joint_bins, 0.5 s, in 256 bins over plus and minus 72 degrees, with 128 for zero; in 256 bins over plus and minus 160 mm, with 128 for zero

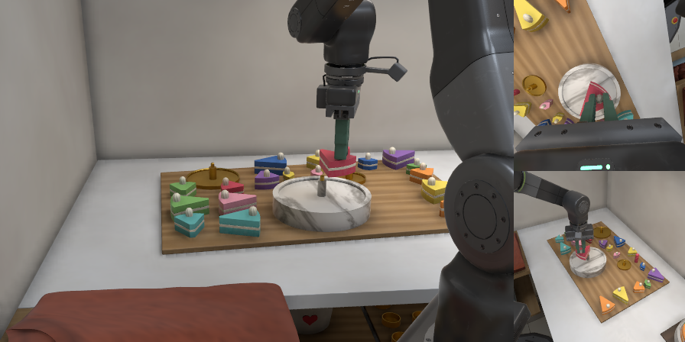R joints 30 32 93 0 55 128, 419 -280 143, 0 0 -100, -38 92 0, 13. Torso joints 445. Base. Camera -46 599 462, 56 -76 -34, -80 -59 0

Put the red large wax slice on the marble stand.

122 125 135 128 124 166 0 128 128 128 128
